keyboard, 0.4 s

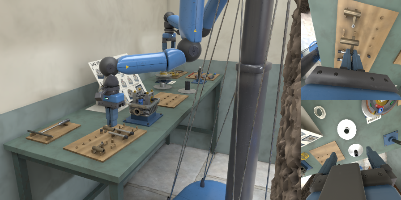R 127 219 1827, 0 100 0, 60 0 80, 94. L -153 395 970, 0 100 0, -86 0 50, 9. Base. Camera 484, 0 30 95, 100 0 0

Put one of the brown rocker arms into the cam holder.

L> a3 r56 w82 q1 x9
